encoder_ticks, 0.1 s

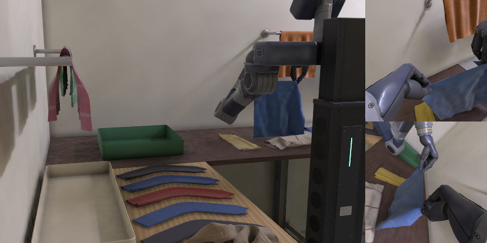R joints 42 70 -32 97 85 -101 -29, 481 -175 285, 22 10 -97, 35 92 18, 0, tips 15 41 124, 19 51 126, 4 43 123, -13 47 122, -27 49 109. L joints 4 62 -33 115 21 -112 52, 482 14 284, 24 -31 -92, -97 0 -26, 0, tips 15 -38 126, 21 -52 126, 4 -51 126, -12 -47 122, -28 -49 110. Torso joints 475. Base. Camera -1286 880 468, 95 -26 -19, -26 -96 0
2522,2841,1684,3157,3016,896,1720,0,15,41,124,19,51,126,4,43,123,-13,47,122,-27,49,109,2093,2752,1670,3359,2288,779,2638,0,15,-38,126,21,-52,126,4,-51,126,-12,-47,122,-28,-49,110,475,0,0,2048

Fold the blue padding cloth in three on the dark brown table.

2521,2841,1685,3154,3018,896,1717,0,17,59,117,19,38,121,5,42,123,-13,48,122,-28,49,109,2093,2753,1671,3358,2289,778,2637,0,17,-61,117,20,-38,121,5,-45,123,-12,-48,122,-28,-49,110,474,0,0,2048
